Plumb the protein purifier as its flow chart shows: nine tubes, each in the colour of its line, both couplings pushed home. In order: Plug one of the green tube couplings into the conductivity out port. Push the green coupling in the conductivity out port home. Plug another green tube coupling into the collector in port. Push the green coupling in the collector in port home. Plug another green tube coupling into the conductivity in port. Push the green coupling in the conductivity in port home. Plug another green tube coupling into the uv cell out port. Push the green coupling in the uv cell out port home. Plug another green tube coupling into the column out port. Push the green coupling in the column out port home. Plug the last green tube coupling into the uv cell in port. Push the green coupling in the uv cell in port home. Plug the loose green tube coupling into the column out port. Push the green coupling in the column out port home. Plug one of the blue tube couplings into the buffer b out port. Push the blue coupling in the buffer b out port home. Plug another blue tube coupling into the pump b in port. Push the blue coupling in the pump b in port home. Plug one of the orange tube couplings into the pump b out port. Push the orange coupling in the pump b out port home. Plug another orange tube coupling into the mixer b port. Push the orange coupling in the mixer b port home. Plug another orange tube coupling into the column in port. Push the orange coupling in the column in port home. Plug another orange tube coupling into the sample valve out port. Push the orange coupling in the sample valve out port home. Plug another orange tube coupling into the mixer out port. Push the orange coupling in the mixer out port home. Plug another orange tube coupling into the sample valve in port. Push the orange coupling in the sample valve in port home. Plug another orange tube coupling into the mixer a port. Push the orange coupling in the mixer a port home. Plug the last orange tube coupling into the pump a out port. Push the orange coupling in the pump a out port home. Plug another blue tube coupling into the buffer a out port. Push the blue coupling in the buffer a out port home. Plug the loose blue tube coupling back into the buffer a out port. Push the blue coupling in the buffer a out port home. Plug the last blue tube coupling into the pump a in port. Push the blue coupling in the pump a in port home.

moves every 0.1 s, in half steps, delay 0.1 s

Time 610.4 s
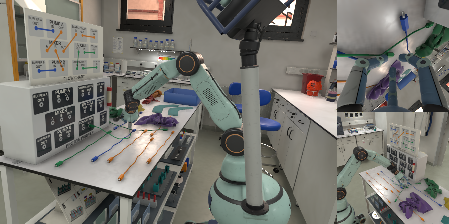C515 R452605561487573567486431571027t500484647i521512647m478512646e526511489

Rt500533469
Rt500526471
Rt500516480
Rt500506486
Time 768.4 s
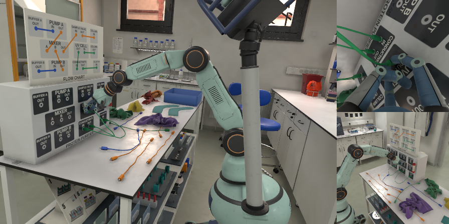C515 R408576514430570515432428515020t500529602i511498641m489492640e531506482

hold
hold
hold
hold
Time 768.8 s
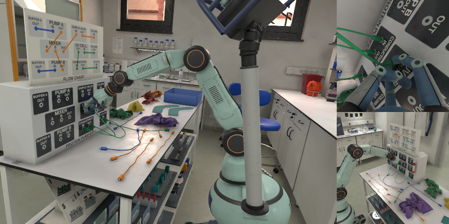C515 R409577513430570515432428514019t500529602i511499642m489494641e532505482

hold
hold
hold
hold
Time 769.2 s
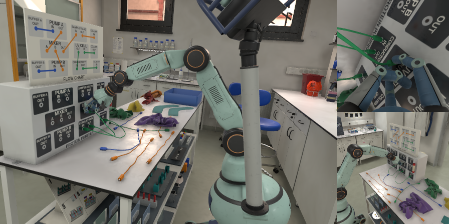C515 R409577513430570515432428514019t500529602i511500642m489494641e532505482

hold
R497502500501494510500
R496504501504490518500
R493504507507492518500
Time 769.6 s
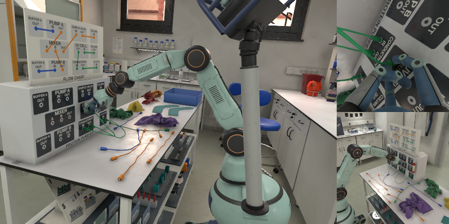C515 R409577513425565513436424511020t500529602i511500642m488493640e533505482

R487504510
R486504508
R487504507
R496502504
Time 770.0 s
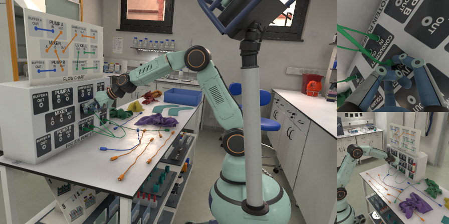C515 R407577514422561512439421508020t500529602i512499642m490490638e532505483

R504502501
R510502499
R508502500
hold
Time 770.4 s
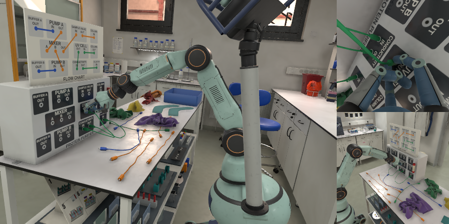C515 R409577513422561512439421508019t500529602i512503643m490493640e533504482

hold
hold
Rt500500501i484496492m514502494
Ri510506499m487507502
Ri510506498m490506499
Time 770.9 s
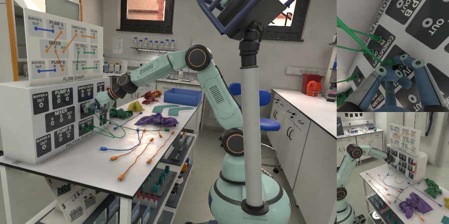C515 R409577514422561512439421508020t500529602i513504643m489494640e533504482

Rt500500499i510506498m490506499
Ri506504501m491508503
Rt500499500i499502504m498508506
Rt500500501i495500504m503507505
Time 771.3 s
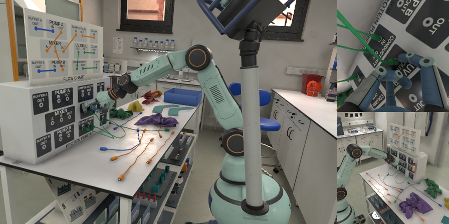C515 R409577514422561513439421508035t500529602i522510643m477504643e533504482

Rm505504504
Ri496499501m504502502
Ri498500501
Rm502501500
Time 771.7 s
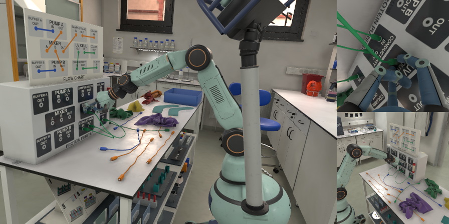C515 R409577514422561513439421508029t500529603i517509646m482509646e533504482

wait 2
R507474499t500471534i504502500m496503500
R514450497499500501500t500456540
R516450496497506506500t500455533
R513468496494514511500t500471514
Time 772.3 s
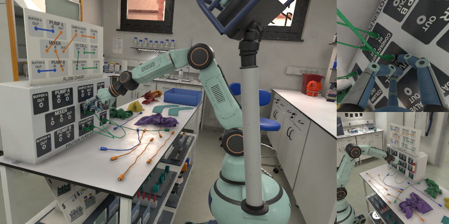C515 R410572513422561512440421509017t500505632i519511647m481511646e536502481

R511480492486528523500
R513488487476540532500
R509500489473536532500t500498501
R501510493474528531500
